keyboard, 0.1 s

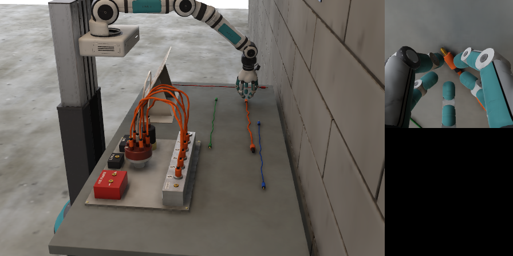R 290 793 2117, 1 99 16, -6 16 -99, 31, tips 0 -24 147, 22 -7 146, 14 19 147, -14 19 147, -22 -7 147. Base. Camera 832, 0 42 91, 100 0 0

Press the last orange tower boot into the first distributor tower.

> f9 w1
